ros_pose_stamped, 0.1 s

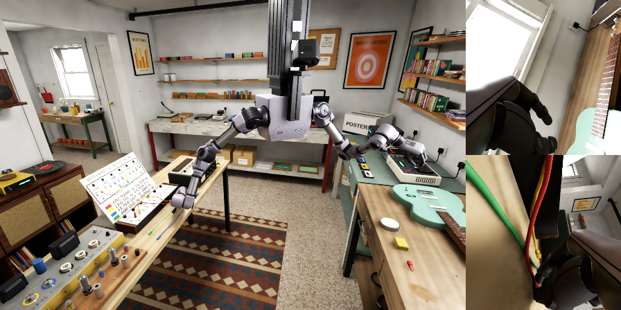R -191 -594 834, -47 63 -62, -88 -35 31, 0, tips 13 38 124, 21 55 126, 5 44 71, -11 40 62, -27 38 56. L 487 497 1170, 12 50 -86, -93 -24 -27, 7, tips 15 -31 124, 22 -62 126, 5 -44 74, -11 -40 66, -27 -38 60. Base. Camera 1156 -716 1678, -87 30 -38, 33 94 -3
right_pose: {position: {x: -0.1909, y: -0.5944, z: 0.8337}, orientation: {x: -0.703, y: 0.561, z: 0.422, w: 0.114}}
right_gripper: {position: 0.0000}
right_thumb: {thumb_x: 0.0126, thumb_y: 0.0375, thumb_z: 0.1242}
right_index: {index_x: 0.0211, index_y: 0.0552, index_z: 0.1259}
right_middle: {middle_x: 0.0050, middle_y: 0.0438, middle_z: 0.0706}
right_ring: {ring_x: -0.0114, ring_y: 0.0401, ring_z: 0.0623}
right_little: {little_x: -0.0271, little_y: 0.0375, little_z: 0.0562}
left_pose: {position: {x: 0.4869, y: 0.4967, z: 1.1697}, orientation: {x: -0.781, y: 0.564, z: 0.103, w: 0.248}}
left_gripper: {position: 0.0071}
left_thumb: {thumb_x: 0.0154, thumb_y: -0.0309, thumb_z: 0.1245}
left_index: {index_x: 0.0218, index_y: -0.0621, index_z: 0.1258}
left_middle: {middle_x: 0.0050, middle_y: -0.0438, middle_z: 0.0740}
left_ring: {ring_x: -0.0113, ring_y: -0.0404, ring_z: 0.0660}
left_little: {little_x: -0.0271, little_y: -0.0378, little_z: 0.0596}
base: {forward: 0.0000, left: 0.0000, turn_left: 0.000}

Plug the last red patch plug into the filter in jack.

right_pose: {position: {x: -0.1908, y: -0.5932, z: 0.8322}, orientation: {x: -0.704, y: 0.560, z: 0.421, w: 0.115}}
right_gripper: {position: 0.0002}
right_thumb: {thumb_x: 0.0154, thumb_y: 0.0454, thumb_z: 0.1223}
right_index: {index_x: 0.0202, index_y: 0.0462, index_z: 0.1229}
right_middle: {middle_x: 0.0050, middle_y: 0.0438, middle_z: 0.0676}
right_ring: {ring_x: -0.0114, ring_y: 0.0401, ring_z: 0.0593}
right_little: {little_x: -0.0271, little_y: 0.0375, little_z: 0.0542}
left_pose: {position: {x: 0.4870, y: 0.4971, z: 1.1699}, orientation: {x: -0.781, y: 0.564, z: 0.103, w: 0.248}}
left_gripper: {position: 0.0065}
left_thumb: {thumb_x: 0.0154, thumb_y: -0.0310, thumb_z: 0.1245}
left_index: {index_x: 0.0215, index_y: -0.0613, index_z: 0.1250}
left_middle: {middle_x: 0.0050, middle_y: -0.0438, middle_z: 0.0741}
left_ring: {ring_x: -0.0114, ring_y: -0.0406, ring_z: 0.0660}
left_little: {little_x: -0.0273, little_y: -0.0377, little_z: 0.0590}
base: {forward: -0.0002, left: -0.0002, turn_left: 0.000}
